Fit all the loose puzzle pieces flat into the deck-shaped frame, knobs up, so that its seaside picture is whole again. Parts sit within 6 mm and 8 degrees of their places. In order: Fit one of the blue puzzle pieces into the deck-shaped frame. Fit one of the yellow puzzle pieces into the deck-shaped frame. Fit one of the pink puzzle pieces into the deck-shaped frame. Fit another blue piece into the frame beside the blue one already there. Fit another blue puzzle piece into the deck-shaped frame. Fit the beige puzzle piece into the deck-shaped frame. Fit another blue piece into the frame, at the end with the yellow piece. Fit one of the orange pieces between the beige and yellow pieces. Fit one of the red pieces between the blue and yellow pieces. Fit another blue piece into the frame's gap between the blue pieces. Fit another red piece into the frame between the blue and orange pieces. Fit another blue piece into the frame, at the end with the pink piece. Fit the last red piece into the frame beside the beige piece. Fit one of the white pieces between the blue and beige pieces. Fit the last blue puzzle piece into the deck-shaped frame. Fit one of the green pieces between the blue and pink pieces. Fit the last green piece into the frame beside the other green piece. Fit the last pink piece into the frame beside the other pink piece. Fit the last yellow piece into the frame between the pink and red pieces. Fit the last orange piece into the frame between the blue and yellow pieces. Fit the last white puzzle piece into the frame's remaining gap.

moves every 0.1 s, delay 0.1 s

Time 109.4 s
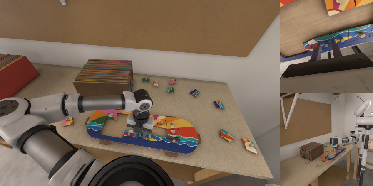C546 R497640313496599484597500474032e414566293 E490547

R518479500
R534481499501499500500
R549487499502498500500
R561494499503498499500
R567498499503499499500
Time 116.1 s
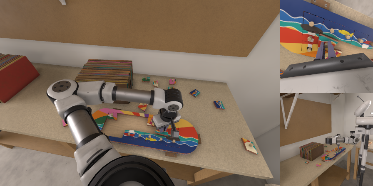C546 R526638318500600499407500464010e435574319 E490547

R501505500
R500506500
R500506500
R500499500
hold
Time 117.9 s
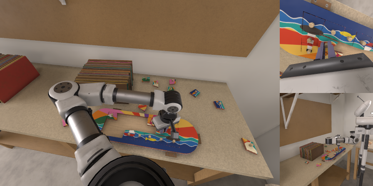C546 R526641318500600499407500463010e435575319 E490547

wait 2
R500501500
R500502500
R500502500
hold
R500501500
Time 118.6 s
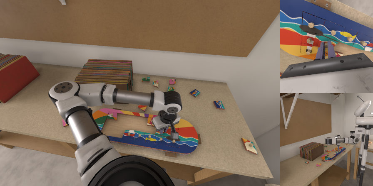C546 R526642318500600499407500463010e435575319 E490547

R500501500
R500501500
hold
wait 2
R500502500
R500504500
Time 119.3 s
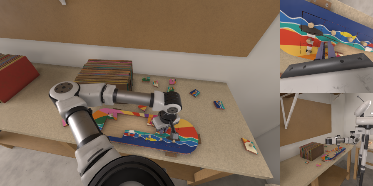C546 R526642318500600499407500463010e435576319 E490547

R500504500
hold
R500500500
hold
hold
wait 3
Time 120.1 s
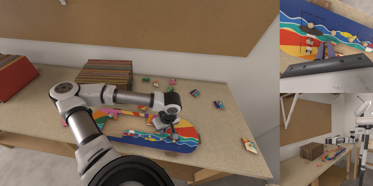C546 R526642318500600499407500463010e435576319 E490547

R500500500500500500514
hold
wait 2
R500500500500500500508
R500496500
R501489501
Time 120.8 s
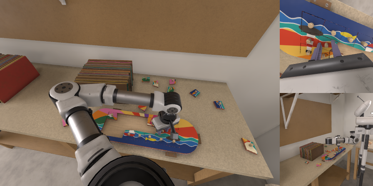C546 R526642318500600499407500463032e435576319 E490547

R506482507500501500500
R512478515500503500500
R523480527500506500500
R534486539500508500500
R543493548500510500500
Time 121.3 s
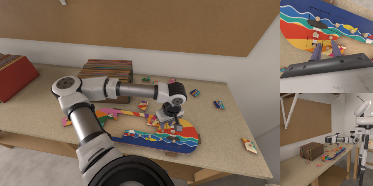C546 R533633326500600499405500468032e444571326 E490547

R546498553501511500500
R548500555501511500500
R548500556501511500500
R549501556501512499500
R548501556501512499500
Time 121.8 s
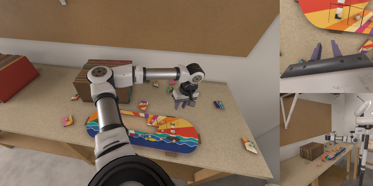C546 R556632353499600499401499487032e470571337 E490547

R548501556501511500500
R548501556501511500500
R547502554501511499500
R543503551501511499500
R538507545502509500500
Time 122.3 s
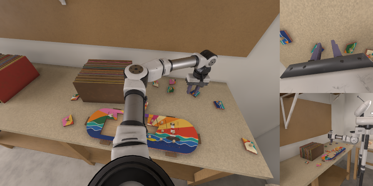C546 R581633380500600498400500507032e503573340 E490547

R531512537502507500500
R521516525502505500500
R510517514
R503513506501501500500
hold
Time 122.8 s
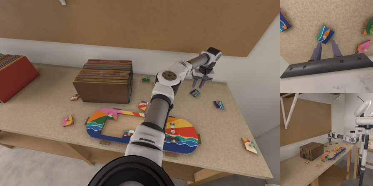C546 R592639394499600500401500517032e523577335 E490547

R500502501
hold
hold
R500502497
R499505494
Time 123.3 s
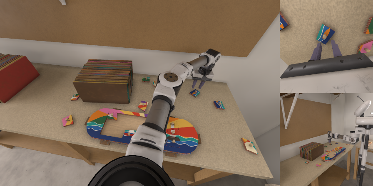C546 R593640394500600500401500517032e524578335 E490547

R498509490
R498513489
R499512491
R499509495500500500468
R500505498
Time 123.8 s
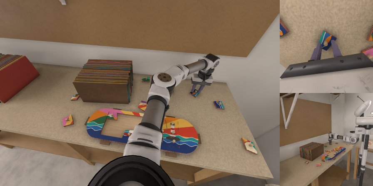C546 R592646389500600500401500517032e518580337 E490547

R500502499
hold
hold
hold
R500499500
R500493500
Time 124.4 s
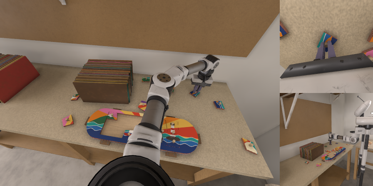C546 R592646389500600500401500517010e518580337 E490547

R499486500
R494476498500498500500
R488470494500494500500
R475472487500487500500
R461480480500480500500
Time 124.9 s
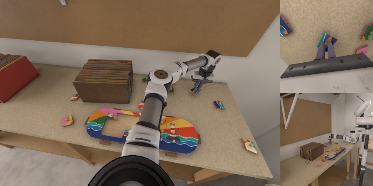C546 R590637388500600500401500513010e514576338 E490547

R448490474499474500500e431494505
R440496469499470500500e426498500
R436500467499468500500e425500494
R435500466499468500500
R435501466499468500500
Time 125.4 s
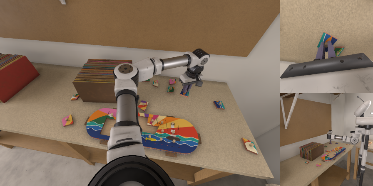C546 R561631374500600501407500463010e472572338 E490547

R436501466499468500500
R436501467499467500500
R436501467499467500500
R435501467499468500500
R435500467499468501500
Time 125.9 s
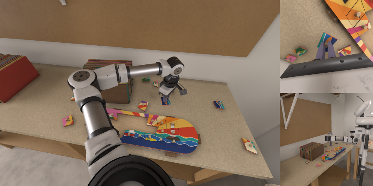C546 R531632359501600501437501422010e445570327 E490547

R436500467499467501500e446499450
R436500467499467500500
R436500467499468500500
R436500467500468500500
R436500467500467500500
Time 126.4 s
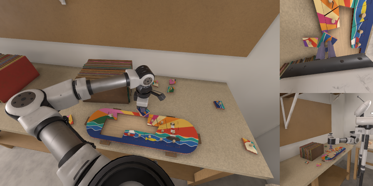C546 R495631341500600500494500400010e414568292 E490547

R436501467499467500500
R437502468499469500500
R441504470499471501500e485503425
R451508475500475501500
R464513481500481500500
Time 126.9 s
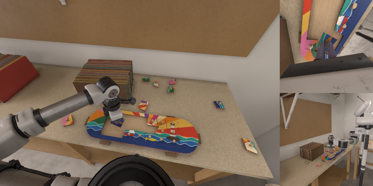C546 R464632325500600500548500412010e403569254 E490547

R479516489500489500500
R490514495
R497508499500499501500
hold
R500500500
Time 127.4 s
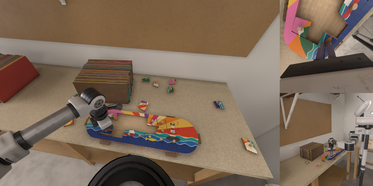C546 R456638321500600500560500420010e403572246 E490547

hold
hold
R500501500500500499500
R500502500
R500503500
R500504500
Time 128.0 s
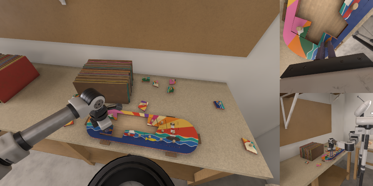C546 R455639321501600500560500420010e403572246 E490547

R500504500
R500505500
R499505499
R498505498
R498504499
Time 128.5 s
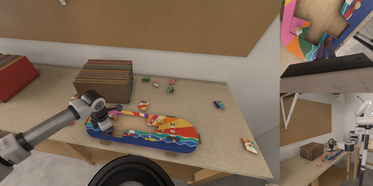C546 R455641320501600500560500420010e403573246 E490547

R499504500
R500504500
R500503500
hold
R500500500
